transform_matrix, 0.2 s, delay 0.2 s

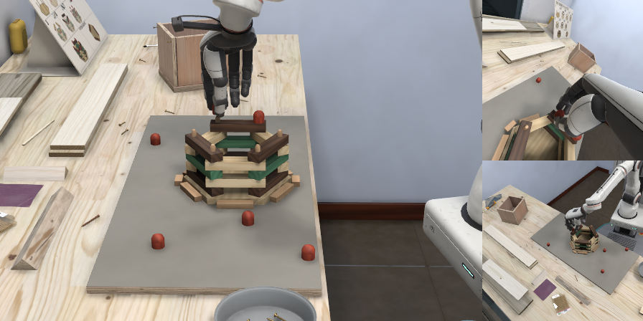R 577 -275 161, 0 0 -100, 1 -100 0, 16, tips 21 47 176, 30 85 179, 6 84 177, -18 80 173, -39 82 155. Base. Camera 829 1246 736, -18 -89 -42, -98 20 -1
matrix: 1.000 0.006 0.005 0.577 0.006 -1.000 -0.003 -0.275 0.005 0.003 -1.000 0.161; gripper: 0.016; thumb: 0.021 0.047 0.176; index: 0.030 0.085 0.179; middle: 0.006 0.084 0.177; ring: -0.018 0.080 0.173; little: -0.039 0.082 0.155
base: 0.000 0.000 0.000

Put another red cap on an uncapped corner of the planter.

matrix: 1.000 0.006 0.005 0.578 0.006 -1.000 -0.003 -0.277 0.005 0.003 -1.000 0.156; gripper: 0.001; thumb: 0.022 0.052 0.175; index: 0.029 0.080 0.177; middle: 0.006 0.085 0.177; little: -0.039 0.083 0.155
